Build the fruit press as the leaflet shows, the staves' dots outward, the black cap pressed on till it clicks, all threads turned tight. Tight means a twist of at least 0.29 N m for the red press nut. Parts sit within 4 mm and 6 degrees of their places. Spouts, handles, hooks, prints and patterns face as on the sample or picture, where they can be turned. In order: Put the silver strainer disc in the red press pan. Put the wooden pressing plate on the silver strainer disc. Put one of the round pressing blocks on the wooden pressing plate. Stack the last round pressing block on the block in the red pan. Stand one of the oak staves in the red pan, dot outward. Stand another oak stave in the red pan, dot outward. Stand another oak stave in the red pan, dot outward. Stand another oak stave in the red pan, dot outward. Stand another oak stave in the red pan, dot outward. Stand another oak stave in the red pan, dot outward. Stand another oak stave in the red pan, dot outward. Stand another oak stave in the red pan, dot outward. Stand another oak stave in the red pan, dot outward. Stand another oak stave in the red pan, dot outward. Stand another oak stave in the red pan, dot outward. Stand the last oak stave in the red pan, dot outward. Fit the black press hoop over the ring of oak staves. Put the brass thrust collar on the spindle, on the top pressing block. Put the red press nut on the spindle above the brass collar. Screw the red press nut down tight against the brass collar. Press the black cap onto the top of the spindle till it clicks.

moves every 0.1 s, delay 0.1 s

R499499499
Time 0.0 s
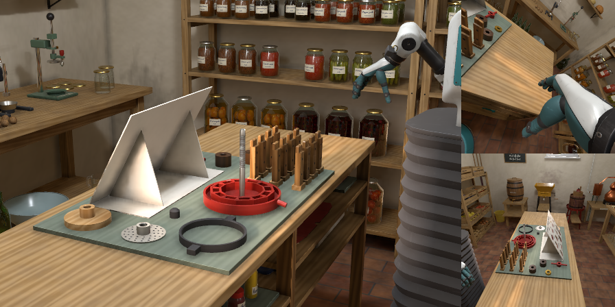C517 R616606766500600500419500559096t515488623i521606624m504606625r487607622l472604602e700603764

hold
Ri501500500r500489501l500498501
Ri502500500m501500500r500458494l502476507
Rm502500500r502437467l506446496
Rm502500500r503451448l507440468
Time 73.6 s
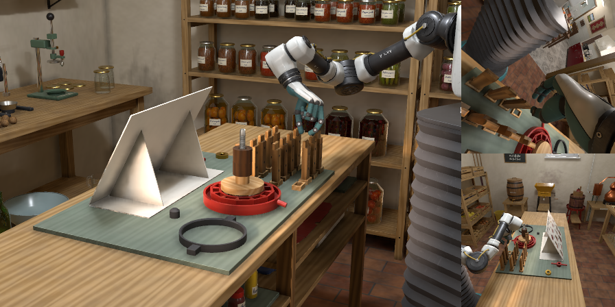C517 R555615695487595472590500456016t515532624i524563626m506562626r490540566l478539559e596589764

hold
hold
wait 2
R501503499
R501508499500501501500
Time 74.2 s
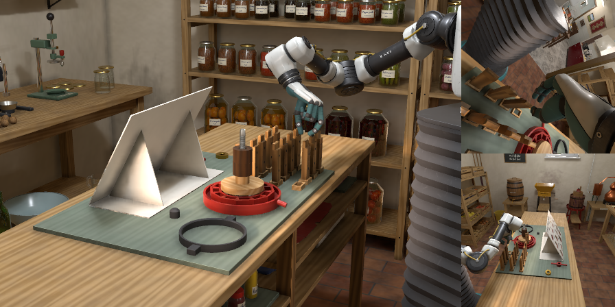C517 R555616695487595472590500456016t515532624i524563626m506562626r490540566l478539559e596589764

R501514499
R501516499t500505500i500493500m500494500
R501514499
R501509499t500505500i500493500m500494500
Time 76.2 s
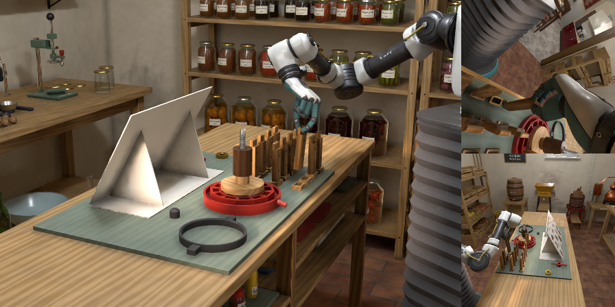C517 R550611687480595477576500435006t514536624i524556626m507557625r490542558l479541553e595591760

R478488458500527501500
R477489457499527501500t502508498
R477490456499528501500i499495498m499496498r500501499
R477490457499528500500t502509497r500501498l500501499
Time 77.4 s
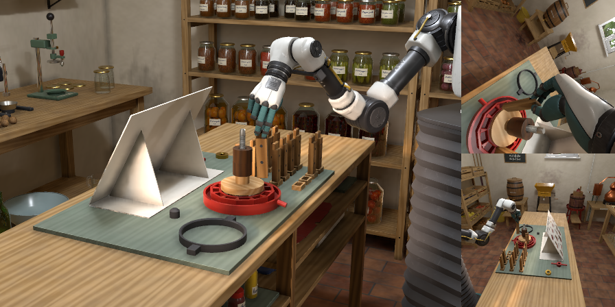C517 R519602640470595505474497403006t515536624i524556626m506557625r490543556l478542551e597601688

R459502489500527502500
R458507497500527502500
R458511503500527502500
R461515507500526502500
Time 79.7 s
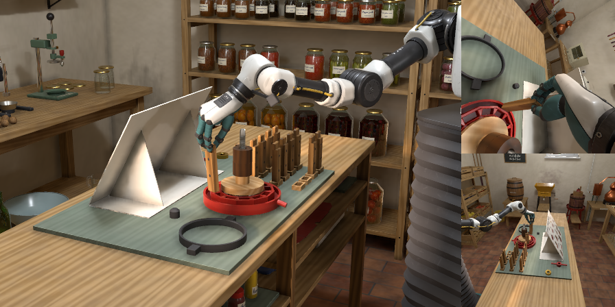C517 R489611640479595524417496444006t514536624i524556626m506557626r490543558l479541553e588580676

R514498507500505504500
R514502507500504503500
R510505505500503502500
R506510502
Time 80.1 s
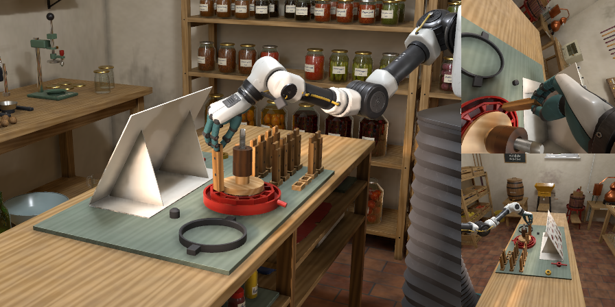C517 R493611643476594525415492449006t514536624i524556626m506557626r490543558l479541553e593588677

R504513501
R503513501
R504512501
R504509502
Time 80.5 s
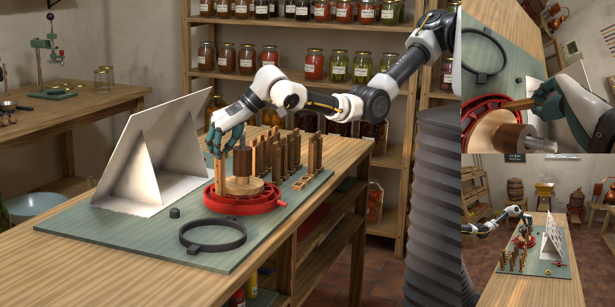C517 R494617644476594525414492449006t514536624i524556626m506557626r490543558l479541553e595592678

R504505501
R503501501
hold
hold
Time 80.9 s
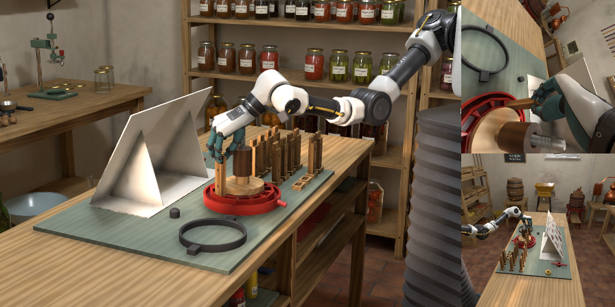C517 R495619644476594525414491449006t515536624i524556626m506557626r490543558l479541553e596594679

Rt501505499i499497499r500499501
R501497500t500502500i500499500m500499500r500499500
R501494500t500499500i500501500m500501500r500500499
R501489500500501500500t500497500i500503500m500503500r500501499
R500480503501503500500t500495500i500505500m500505500
R499473509501507499500t500496500i500505500r500500501
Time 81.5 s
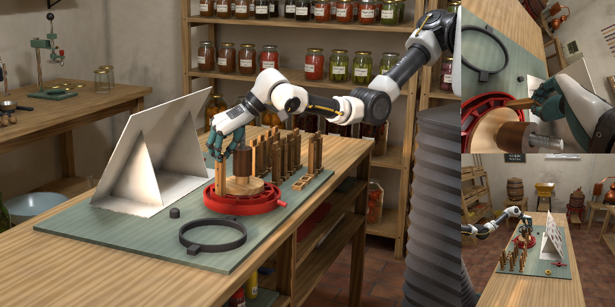C517 R495618644476594525414492450009t514534625i524557626m506558626r490542558l479541553e596593679

R497470522502513497500t501499500i500504500m500503500r500500503l500500502
R496472535503520496500r500498506l500500503
R502481546503524496500l500500503
R511491551503525497500i499500500r500500502l500500503
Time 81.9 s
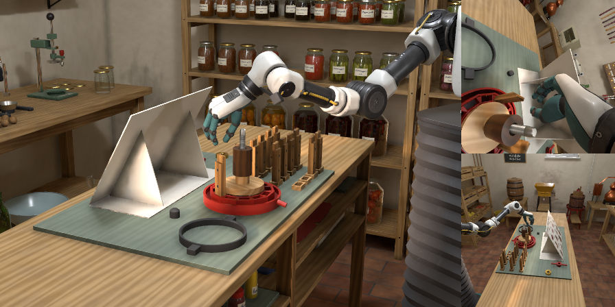C517 R493608652484594531407496464017t515531625i524563626m506563626r490542561l478541555e592588679

R521501553503525498500m500499500r500500502
R528507551504524499500r500500502
R532511550504524500500l500499501
R534512548504525499500r500499501
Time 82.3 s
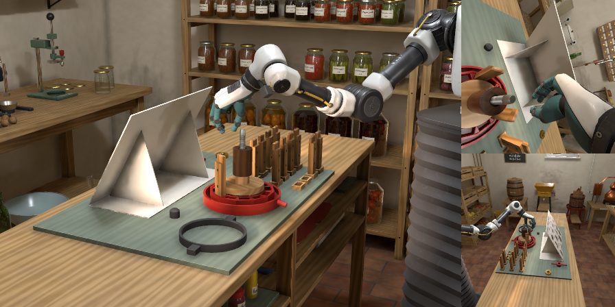C517 R500608673499593537400499498016t515531625i523563626m506562626r490541565l478541558e592594685

R533514546504526499500
R530516541504525498500l501500501
R523515531504520498500
R515511519502514498500l501499501
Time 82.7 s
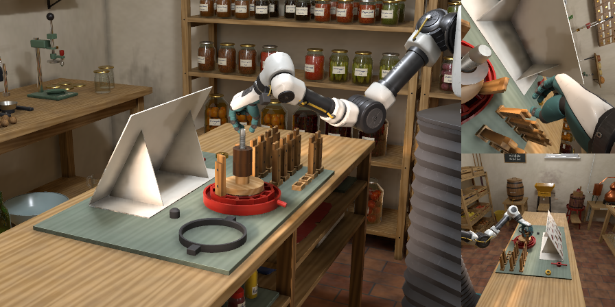C517 R513613692513591539405500531016t515531625i523563626m506562626r490540566l478540559e596603693

R508505508501507499500
R503501502501503500500
hold
hold
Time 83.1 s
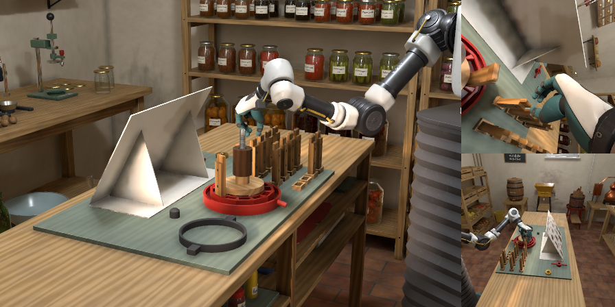C517 R516617697519590539410500543016t515531625i523563626m506562626r490540566l479539560e597604696

hold
R502498500
R502499500
R502503499500499500500
R502507499
R502513499500499500500
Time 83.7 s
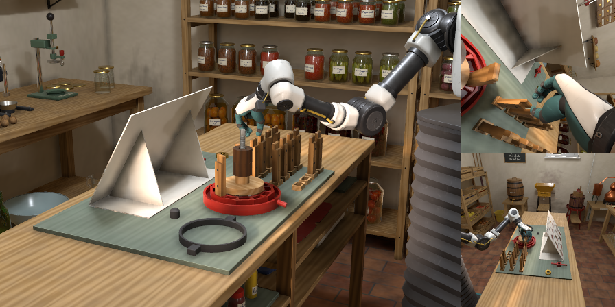C517 R517617697519590539410500543016t515531625i523563626m506562626r490540566l479539560e597605695

R502516499t500506500i500494500m500494500
R502514499
R501508499t500506500i500494500m500494500
R501503499t500502499i500494499m500493499
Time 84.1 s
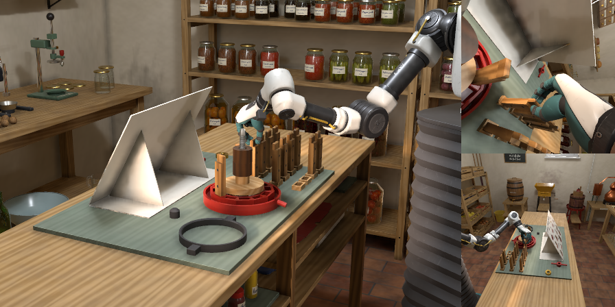C517 R517623696519590540410500543008t515535625i524558626m506558626r490540566l479539560e599607696

Rt500505498i500497499m500497498
Rt501510496i499497498m500497497r500501498l500501498
Rt502512497r500500497l501500497
Ri499497499r500500497l501500497
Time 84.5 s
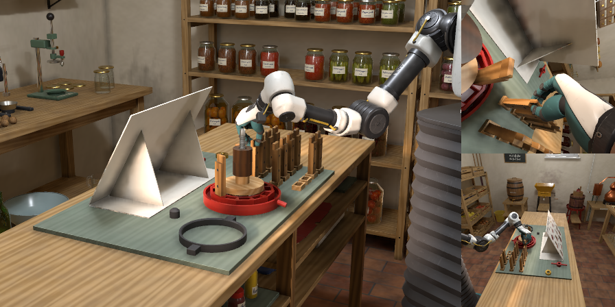C517 R517625696519590540409500543006t514536624i524556625m507556625r490540565l479539559e599607696

R502497500t502509498i499496499m499495499r500500497l501500497
R502495500i499495498m499495498r500500497
R501490500500499500500r500500497l500500498
R501483500
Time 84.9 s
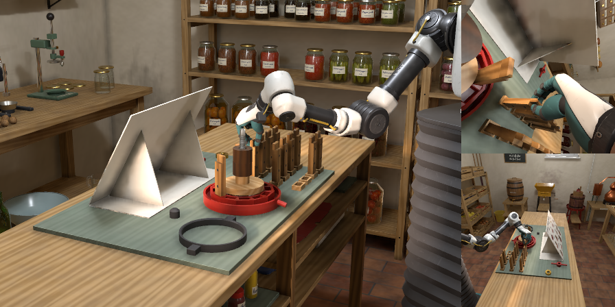C517 R517624696519590540409500542005t515537625i523557626m506556626r490540561l480539555e599607696

R501478499500496500500t501509497r500500497l500500498
R500477498500491500500
R499478496500483500500
R498482495500476501500r499501499l500501499
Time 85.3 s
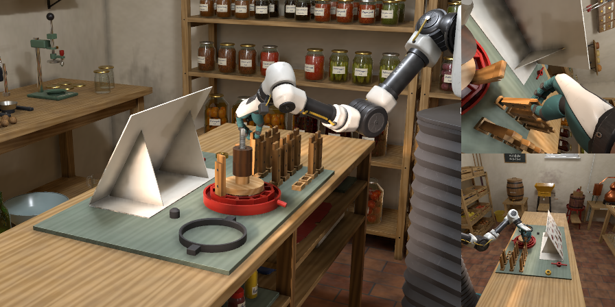C517 R516618696517590541407501537005t515537625i523557625m506556625r491540558l479539553e598606696

R496487493500471501500
R495492492500469500500
R494494491500468500500r500501499l500501499
R494496490500467500500
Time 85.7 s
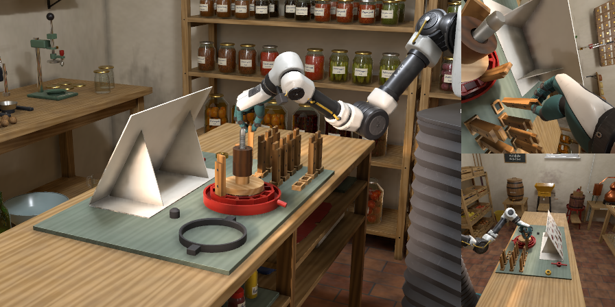C517 R514613694500590544400500501005t515537624i523557625m506556625r490540557l479540552e600609700

R493496491500467501500
R493496491499467501500r500502499l500501499
R493496492499467500500
R493496491499466500500
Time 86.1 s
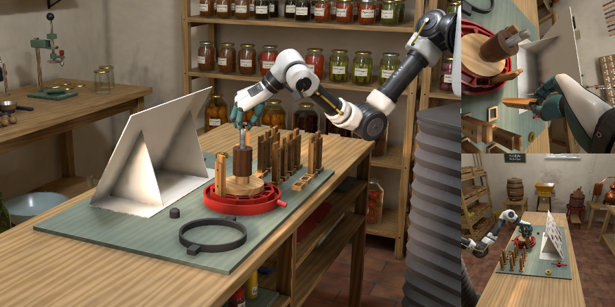C517 R510612690481590540410500457005t515537624i523557625m506556625r490542556l478541551e600611708

R493496491500467500500
R492496492500467500500
R492496492499467500500
R492497492499467500500
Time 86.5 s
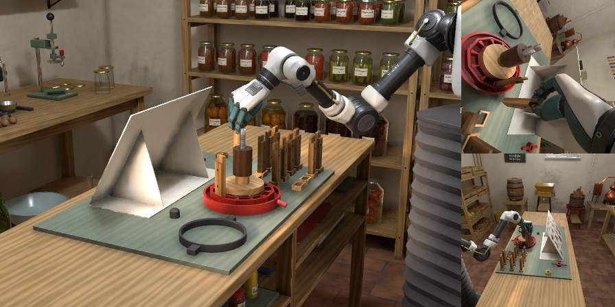C517 R506611686465590527439500421005t515537624i523557625m506556625r490543556l478542551e596609719

R492498492499467500500
R492498492499467500500
R492498492499467500500
R492499492499467500500
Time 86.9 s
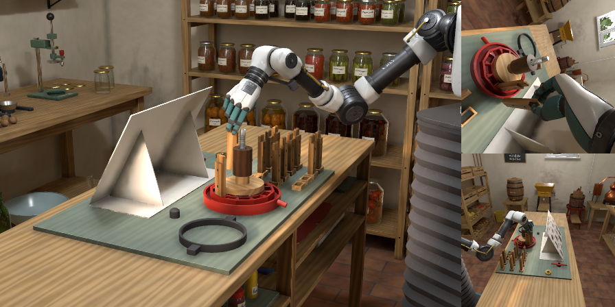C517 R502611682457590508480500402005t515537624i523557625m506556625r490543556l478542551e590602728

R492499491499467500500
R492499490500467500500
R493499490500468500500
R494499491500472500500
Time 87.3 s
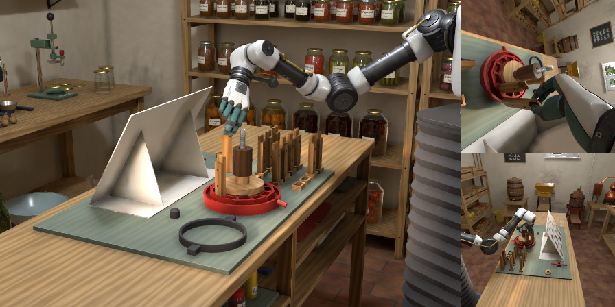C517 R498611678458590488525499403005t515537624i523557625m506556625r490543556l478542551e582592724

R496499493500478500500
R499499495500485500500
R501498498500492500500
R502498499500497500500
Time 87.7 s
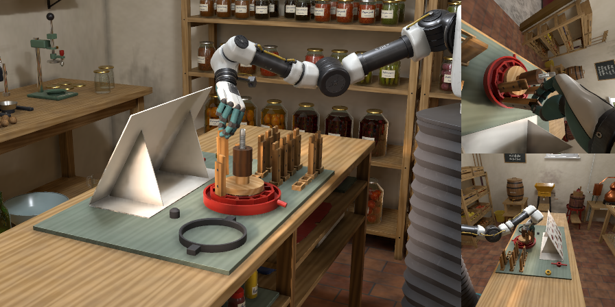C517 R495612674464590475554498416005t515537624i523557625m506556625r490543556l478542551e574578714

hold
hold
hold
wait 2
R503497500
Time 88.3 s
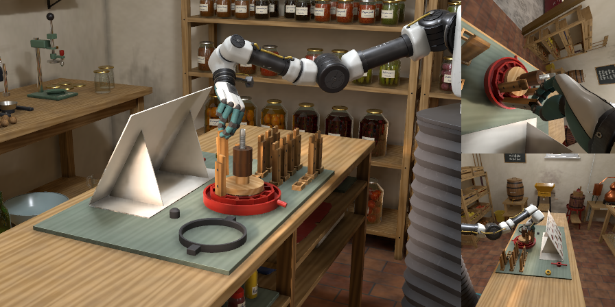C517 R495612674465590474556498417005t515537624i523557625m506556625r490543556l478542551e574576713

hold
hold
hold
R504498498
R506498495501499501500
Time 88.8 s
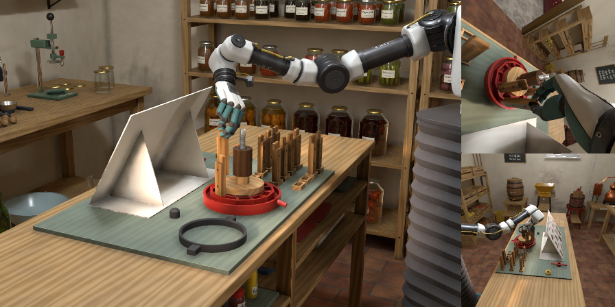C517 R496612674465590474556498417005t515537624i523557625m506556625r490543556l478542551e574577714

R508498491501498501500
R510499488501498501500
R509502490501498501500
R507507493
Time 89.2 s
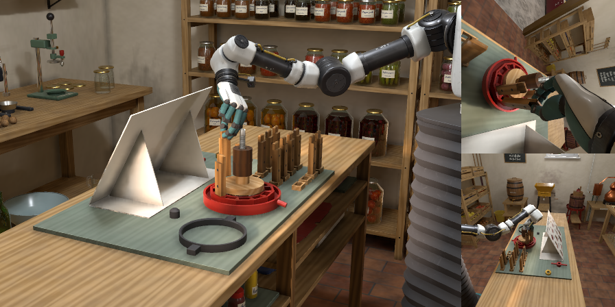C517 R498612671464590474558500418005t515537624i523557625m506556625r490543556l478542551e575579713

R504510496500499500500
R503512498
R503512498
R504512498
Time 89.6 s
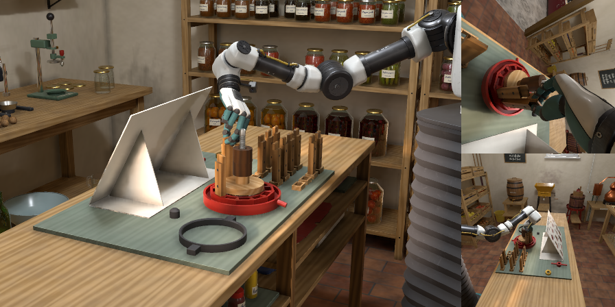C517 R499616669465590474559500419005t515537624i523557625m506556625r490543556l478542551e576581712

R504508498
R503505498
R502501499
hold
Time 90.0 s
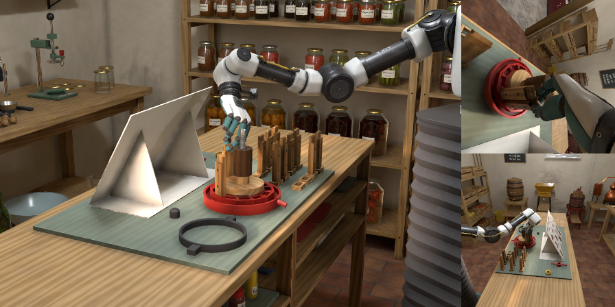C517 R500620668465590474559500419005t515537624i523557625m506556625r490543556l478542551e577583711

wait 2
R502498500t501507498i500497499m500497499
R502497500t500502500i500499500m500499500
R502495500t500499500i500501500m500501500
R503491500t500497500i500503500m500503500
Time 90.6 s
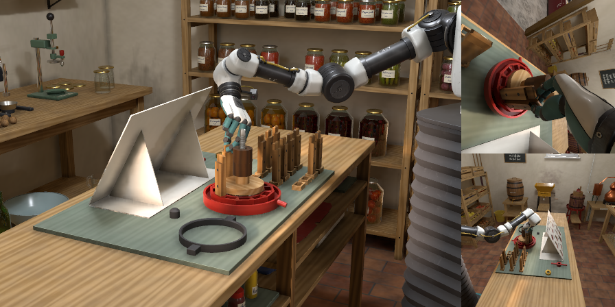C517 R500620668465590474559500419007t515536625i524557625m506557626r490543556l478542551e577583711

R505484500t500496500i500505500m500505500
R509479501500501500500m500504500
R520478503501502499500i500502500r500499502l500499501
R533480506502502498500r500498506l501498505
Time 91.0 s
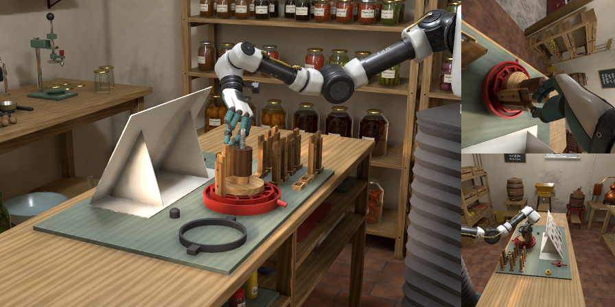C517 R501615669464590475558500419015t514532625i524562625m506562626r490543556l478542551e577584713

R544486508502502498500r500499505l500498504
R550490509502503497500r500499503l501498506
R553494509r500500502
R553495508501502497500r500500502l501500504
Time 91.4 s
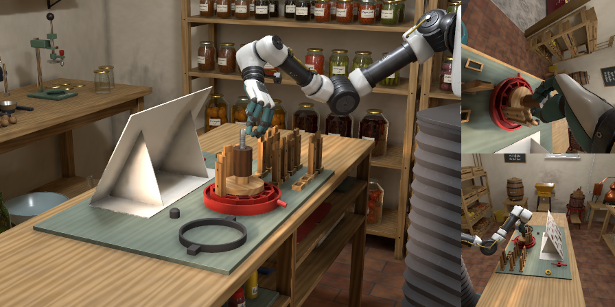C517 R518610672466592479555501417016t514532625i524562625m506562626r490541561l479539557e584595725

R543497506r500500502l500500502
R530498504501501498500r500500502
R515498502r500500502
R506498500r500500502
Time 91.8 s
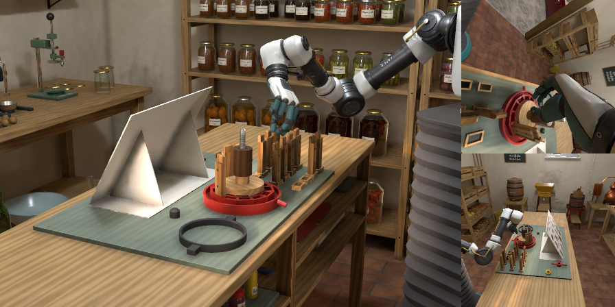C517 R534609675467593481554501416016t514532625i524562625m506562626r490541564l478539559e591600739

hold
R501499499r500499501
hold
B500498500
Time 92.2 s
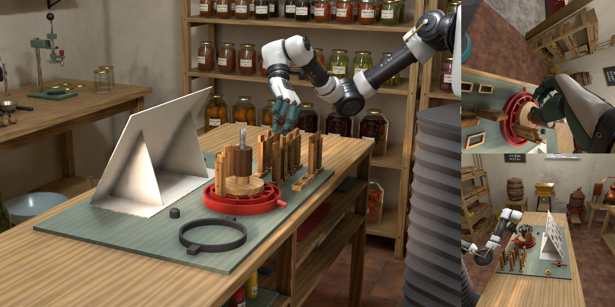C517 R534609675468593481554501416016t514532625i524562625m506562626r490540566l478539559e592600741

B501490499
B503477499
B505465498
B505459498
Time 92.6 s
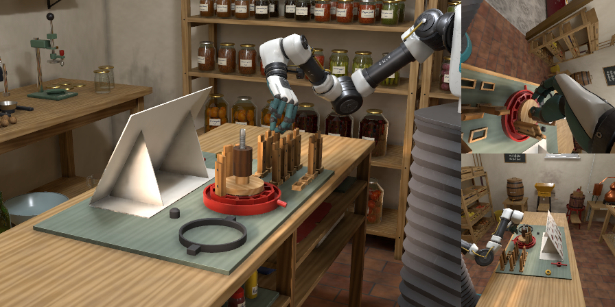C517 R531609679468593481554502416016t514532625i524562625m506562626r490540566l478539559e589600744

B505459498
B505463498
R504496496500500500500 B503474499
B501488499
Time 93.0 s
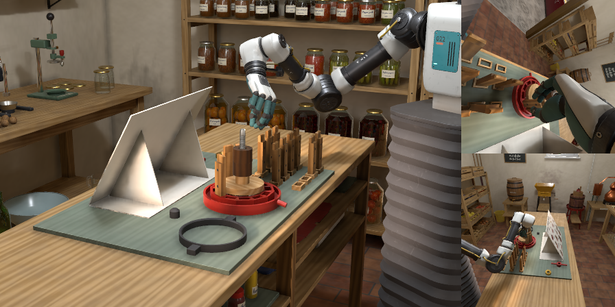C517 R518610695468593480553500415016t514532625i524562625m506562626r490540566l478539559e578600758

hold
hold
hold
hold
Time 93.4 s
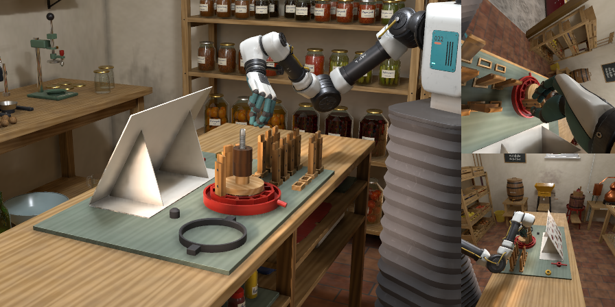C517 R519608693468593481553501415016t514532625i524562625m506562626r490540566l478539559e576601759

hold
hold
hold
hold
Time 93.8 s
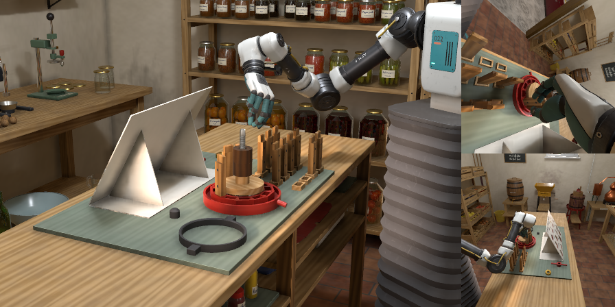C517 R517609695468593481553500415016t514532625i524562625m506562626r490540566l478539559e576600760

R509498500501498500500
R516499504501495499500
R528501509502491497500
R539502511503488496500
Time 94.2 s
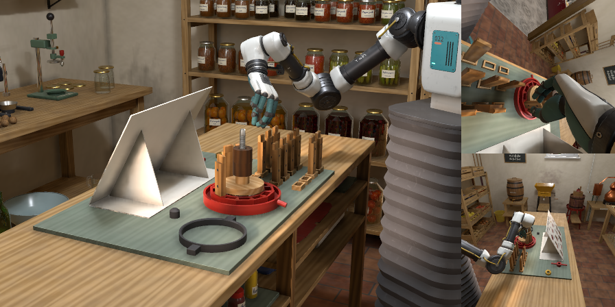C517 R522609696470593480557501418016t514532625i524562625m506562626r490540566l478539559e577600762

R546502513503486495500
R549502513504484495500
R550503513504483495500
R550504512505482495500
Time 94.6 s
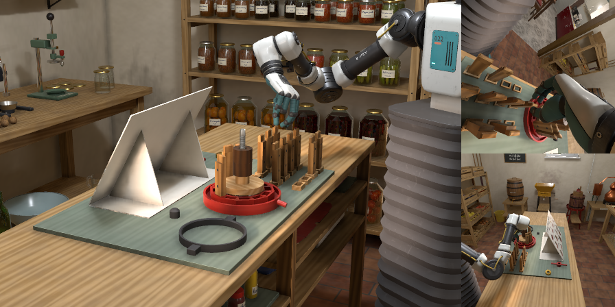C517 R540611701479596480572501430016t514532625i524562625m506562626r490540566l478539559e580597774

R548507512505482495500
R543509510506482495500
R532509507505485496500
R520506504503490498500
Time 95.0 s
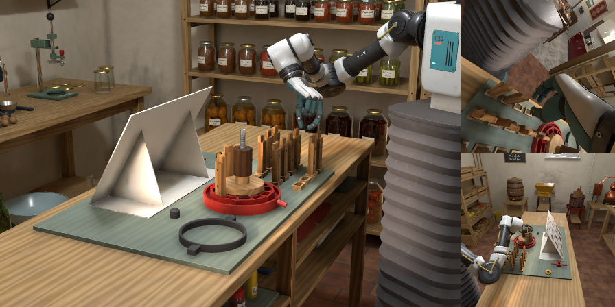C517 R558614706490598483587501450016t514532625i524562625m506562626r490540566l479539559e584594781

R510503501502495499500
R504500500
hold
hold
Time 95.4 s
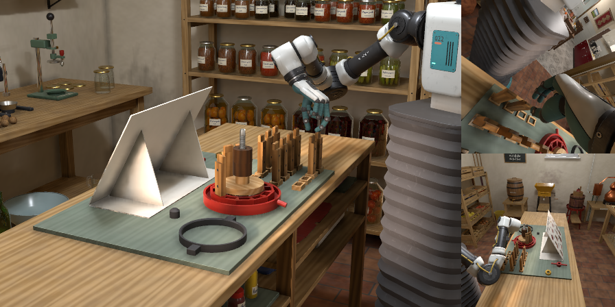C517 R562616707492598485590501456016t514532625i524562625m506562626r490540566l479539559e585597780

hold
hold
hold
R500500498
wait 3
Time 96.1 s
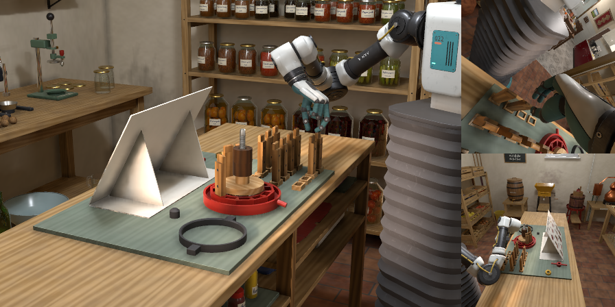C517 R561616707492599485590500456016t514532625i524562625m506562626r490540566l479539559e585597780

hold
R500499499
R500503499
R499508500
R500514500
R500517500t501507499i500495500m500494499
